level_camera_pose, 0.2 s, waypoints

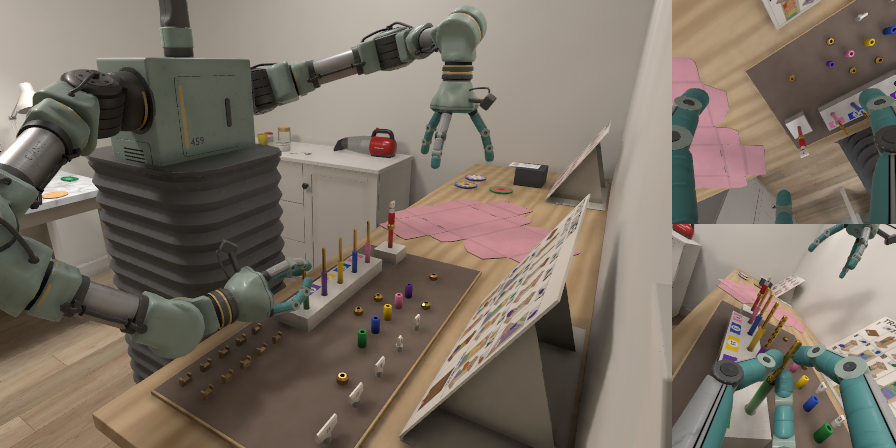R -65 359 696, 73 -2 68, 68 -4 -73, 13, tips 0 -9 148, 15 9 147, -15 9 147. L 240 178 887, 0 100 0, -54 0 -84, 142, tips 0 82 147, 71 -41 147, -71 -41 147. Base. Camera 1274, 0 35 94, 100 0 0
R484590424573498568568496427013t500500500i500500500m500500500 L560545472500600500446500416142t500500500i500500500m500500500 B500500500

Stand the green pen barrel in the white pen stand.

R484590424573498568568496427000t500507497i500500499m500500499
